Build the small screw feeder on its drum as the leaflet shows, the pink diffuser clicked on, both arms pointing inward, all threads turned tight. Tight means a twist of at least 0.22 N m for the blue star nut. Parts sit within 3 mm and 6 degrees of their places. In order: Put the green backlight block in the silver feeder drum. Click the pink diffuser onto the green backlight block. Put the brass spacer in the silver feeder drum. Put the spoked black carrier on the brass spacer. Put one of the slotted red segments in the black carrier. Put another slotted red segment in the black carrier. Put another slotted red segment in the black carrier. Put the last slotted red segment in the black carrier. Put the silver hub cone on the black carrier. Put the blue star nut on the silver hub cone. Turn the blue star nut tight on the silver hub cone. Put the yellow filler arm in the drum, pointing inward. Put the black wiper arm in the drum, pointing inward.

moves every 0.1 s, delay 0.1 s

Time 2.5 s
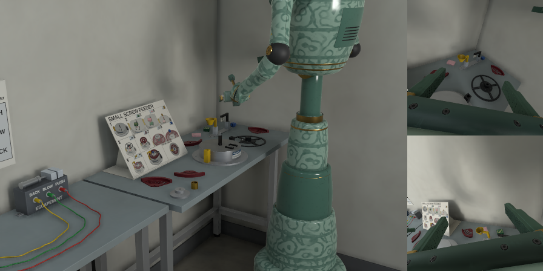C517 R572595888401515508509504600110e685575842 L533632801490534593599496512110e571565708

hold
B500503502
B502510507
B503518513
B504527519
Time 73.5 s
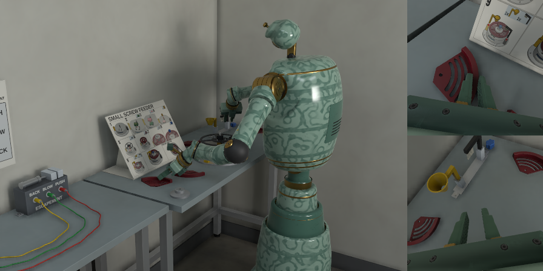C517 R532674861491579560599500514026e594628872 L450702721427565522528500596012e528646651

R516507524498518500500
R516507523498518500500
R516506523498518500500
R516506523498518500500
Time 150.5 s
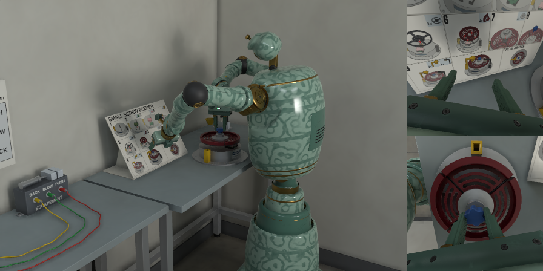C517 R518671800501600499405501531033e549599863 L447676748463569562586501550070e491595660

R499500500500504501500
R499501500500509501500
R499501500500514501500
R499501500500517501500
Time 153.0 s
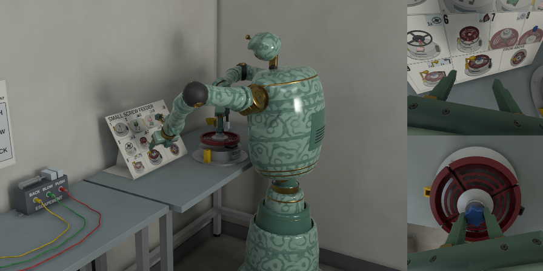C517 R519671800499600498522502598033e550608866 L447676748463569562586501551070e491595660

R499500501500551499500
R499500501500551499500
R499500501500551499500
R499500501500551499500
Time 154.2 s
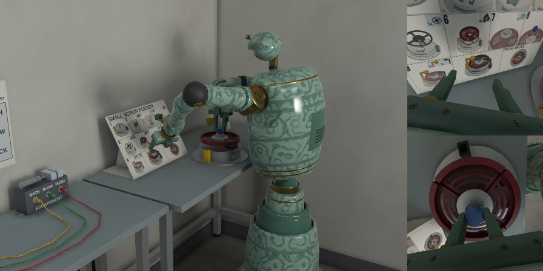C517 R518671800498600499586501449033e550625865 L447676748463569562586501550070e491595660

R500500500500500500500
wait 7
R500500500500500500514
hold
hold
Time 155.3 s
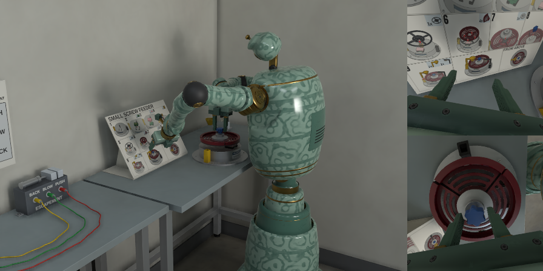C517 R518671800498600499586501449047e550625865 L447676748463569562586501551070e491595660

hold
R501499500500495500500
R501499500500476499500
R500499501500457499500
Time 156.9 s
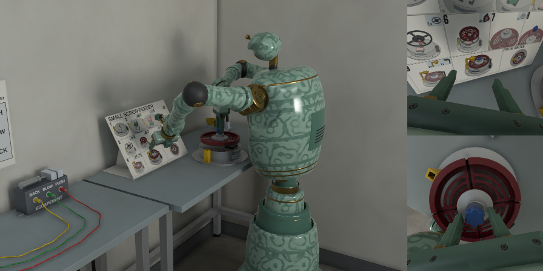C517 R518671800500600499464501593047e549604865 L447676748463569562586501551070e491595660

R500500500500448501500
R500500500500447500500
R501499500500447500500
R501499500500447501500
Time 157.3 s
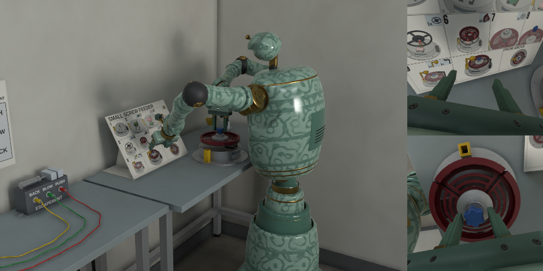C517 R518671800499600499408500539047e549599863 L447676748463569562586501551070e491595660

R500499500500447501500
R500499500500448500500
R500500500500448500500
R501500500500447501500
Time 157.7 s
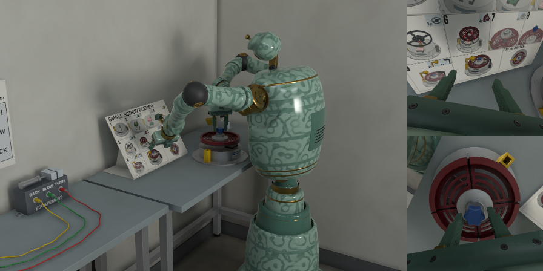C517 R518671800499600499408499461047e550595862 L447676748463569562586501550070e491595660

R501500500500447501500
R501499500500447500500
R500499500501447500500
R500499500501453501500
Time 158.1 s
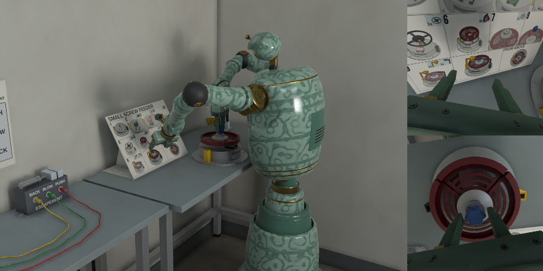C517 R518671800500600499465498406047e550591861 L447676748463569562586501550070e491595660

R500499500500472501500
R501500500500491500500
hold
R500500500500500500460
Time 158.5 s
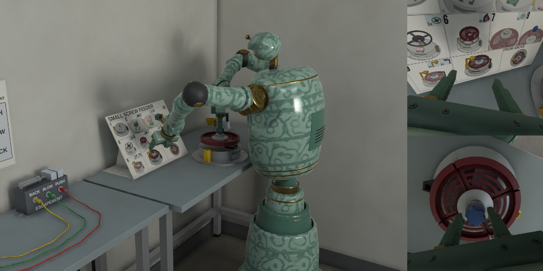C517 R518671800499600499500499400047e550590860 L447676748463569562586501550070e491595660

R500499500500500500460
R501499500500501500461
hold
R501499501500505500500
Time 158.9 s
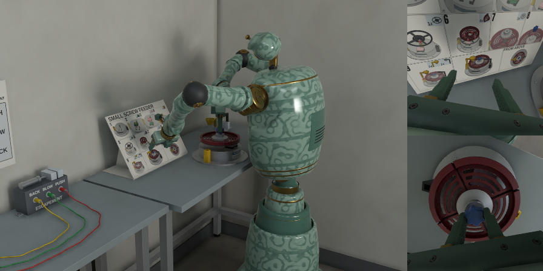C517 R518671800499600499499499400033e550590860 L447676748463569562586501551070e491595660

R501499501500524499500
R501499501500542499500
R501499501500550499500
R501499500500552499500e500509505
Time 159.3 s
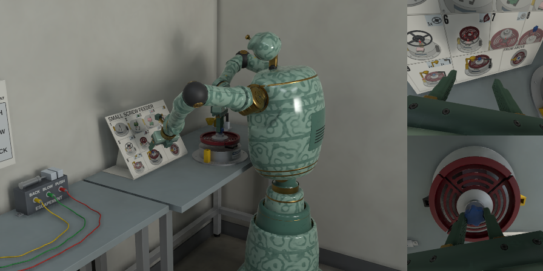C517 R518671800499600499458499409033e550591861 L447676748463569562586501550070e491595660

R501499500499551499500
R500499500499551499500
R500499500499551499500
R500499500499551499500
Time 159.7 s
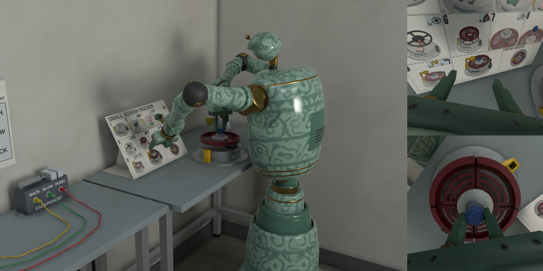C517 R518671800499600499406499466033e550594862 L447676748463569562586501550070e491595660

R500499499499551499500
R500499499499551499500
R499500499499551499500
R499500499499551499500
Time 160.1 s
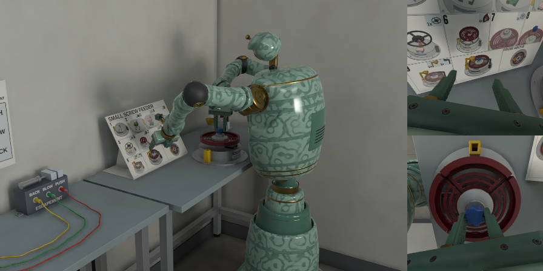C517 R519671800499600499409499541033e550598863 L447676748463569562586501550070e491595660

R499499500499551499500
R499499500499551499500
R498499500499551499500
R498500500499551500500e501518505
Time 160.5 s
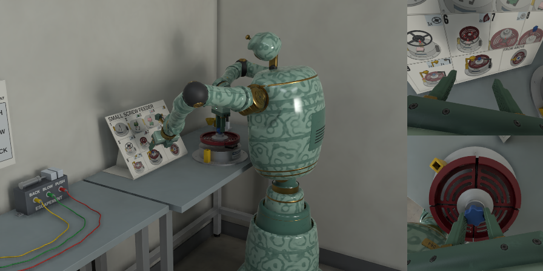C517 R519671800499600500464500593033e549602864 L447676748463569562586501551070e491595660

R498500500499552500500
R498500500499551500500
R498500501499551500500
R498500501499551500500
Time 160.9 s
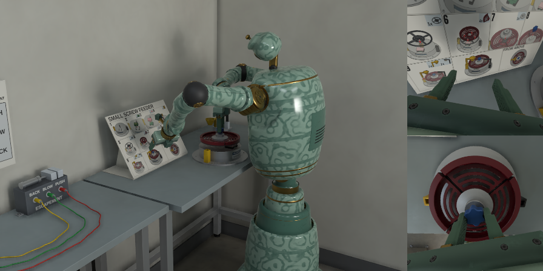C517 R519671800500600500540500592033e549609865 L447676748463569562586501550070e491595660

R498500501499551500500
R498500501499551500500
R498500501499551500500
R499500502499552500500
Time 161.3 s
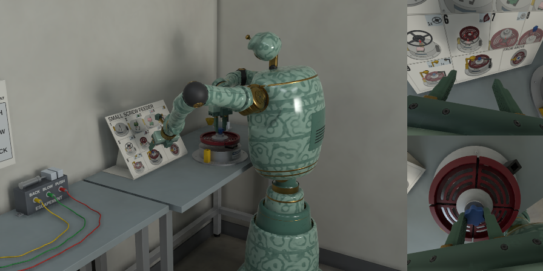C517 R519671799500600499593500538033e549615865 L447676748463569562586501551070e491595660

R499500502499552500500
R499500502499551500500
R500500502499551500500
R500500502500546500500
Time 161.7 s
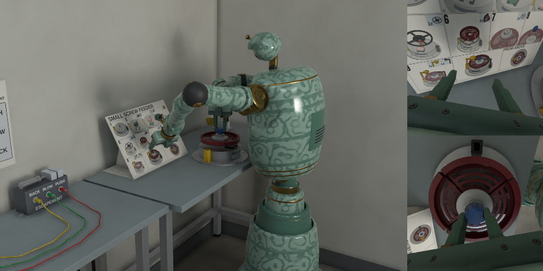C517 R518671799499600499592500461033e550622865 L447676748463569562586501551070e491595660

R500500502500527500500
R500500501499509500500
hold
hold
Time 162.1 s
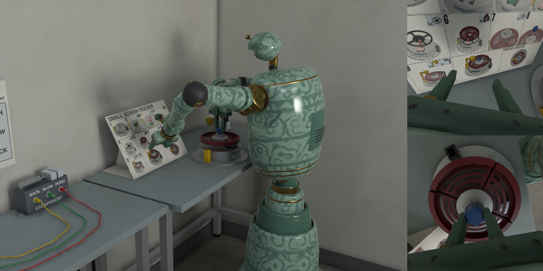C517 R518671799499600499574500432033e550626865 L447676748463569562586501550070e491595660

R500500500500500500500
hold
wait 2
R500500501500500500514
hold
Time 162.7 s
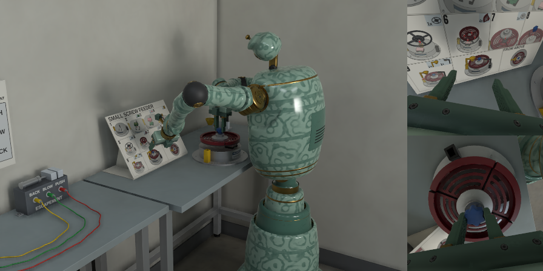C517 R518671799499600499573500432033e550626864 L447676748463569562586501550070e491595660

hold
hold
R501499499500497500500
R501499500500479500500
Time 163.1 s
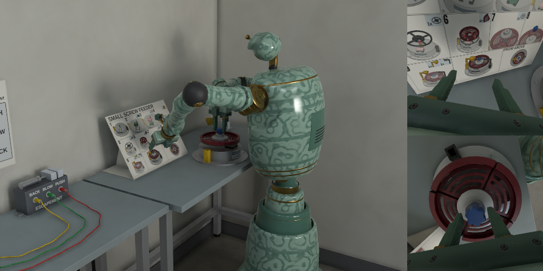C517 R518671800499600499573500432047e550626865 L447676748463569562586501550070e491595660

R501499501500458500500
R501499501500449500500
R501500500500447501500
R500500500500447501500
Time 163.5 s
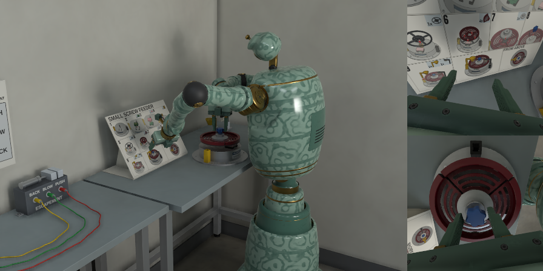C517 R518671800500600499597500478047e550621865 L447676748463569562586501550070e491595660

R500499500500448500500
R500499500500448500500
R501499500500447501500
R501499500500447501500
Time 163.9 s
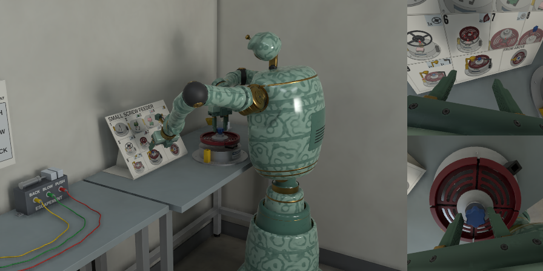C517 R518671800500600499584501555047e549614866 L447676748463569562586501551070e491595660

R500499500500447501500
R500499500500448500500
R501500500500448500500
R500500500500447501500
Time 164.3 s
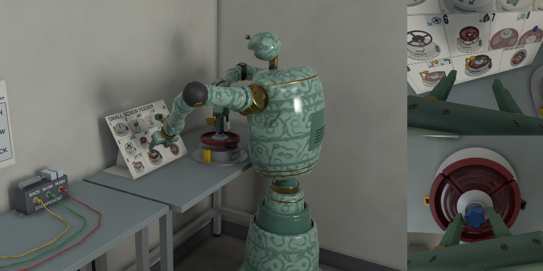C517 R518671800500600499518501598047e549607865 L447676748463569562586501551070e491595660

R500499500500447501500
R501499500500448500500
R501499500500448500500
R500499500500447501500
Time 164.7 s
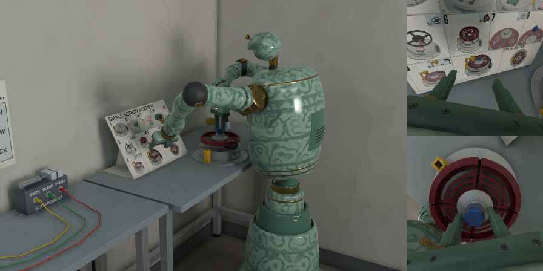C517 R518671800500600499442501581047e549601864 L447676748463569562586501551070e491595660

R500500500500447501500
R501500500500447500500
R500499500500447500500
R500499500500448501500
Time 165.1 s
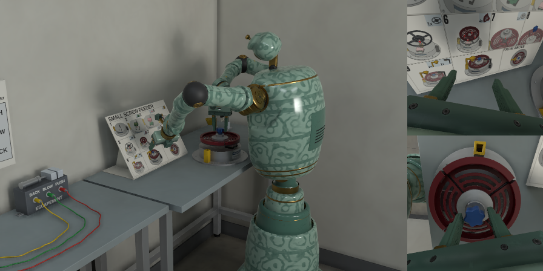C517 R518671800499600499401500514047e550597863 L447676748463569562586501550070e491595660

R501499500500448501500
R501500500500447500500
R500500500500447500500
R500499500500447501500
